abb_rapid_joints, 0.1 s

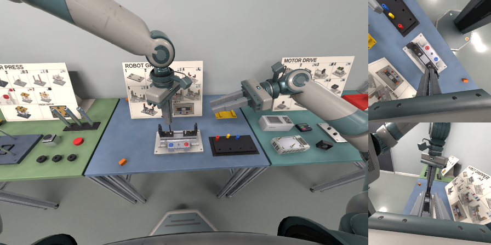R joints 53 63 -42 123 128 -55 -45, 479 -140 226, 0 94 -34, 100 0 0, 28. L joints 133 14 -125 116 124 -57 138, 480 36 161, 0 0 -100, -86 50 0, 5. Torso joints 650. Base. Camera 133 -7 524, 67 -4 -74, -6 -100 0
T_ROB_R: MoveAbsJ [52.6,62.9,-41.7,123.2,128.2,-54.8,-44.8], vmax, fine, tool0;
T_ROB_R: g_MoveTo 27.6;
T_ROB_L: MoveAbsJ [132.8,14.4,-124.7,116.2,123.9,-57.2,138.2], vmax, fine, tool0;
T_ROB_L: g_MoveTo 4.5;
Set_torso [649.7];
Set_base [0.0,0.0,0.0];

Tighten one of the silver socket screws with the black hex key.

T_ROB_R: MoveAbsJ [52.7,62.9,-41.7,123.2,128.2,-54.8,-44.8], vmax, fine, tool0;
T_ROB_L: MoveAbsJ [133.0,14.6,-124.3,116.1,124.2,-57.7,137.8], vmax, fine, tool0;
T_ROB_L: g_MoveTo 4.2;
